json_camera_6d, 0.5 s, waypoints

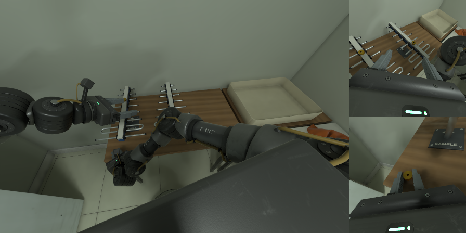R -322 197 688, -55 -27 79, 78 -49 38, 25. L -186 -38 484, 58 -17 79, 73 54 -42, 80. Base. Head -21 53. Camera 684, 0 -60 -80
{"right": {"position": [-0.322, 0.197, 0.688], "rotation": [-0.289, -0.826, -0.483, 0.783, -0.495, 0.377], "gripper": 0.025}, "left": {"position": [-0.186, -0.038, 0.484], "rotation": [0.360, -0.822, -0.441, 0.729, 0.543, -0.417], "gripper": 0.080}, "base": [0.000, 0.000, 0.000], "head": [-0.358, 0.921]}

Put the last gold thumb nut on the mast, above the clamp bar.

{"right": {"position": [-0.265, 0.176, 0.604], "rotation": [-0.292, -0.827, -0.480, 0.782, -0.496, 0.379], "gripper": 0.000}, "left": {"position": [-0.186, -0.038, 0.484], "rotation": [0.360, -0.822, -0.441, 0.730, 0.543, -0.416], "gripper": 0.080}, "base": [0.000, 0.000, 0.000], "head": [-0.357, 0.921]}
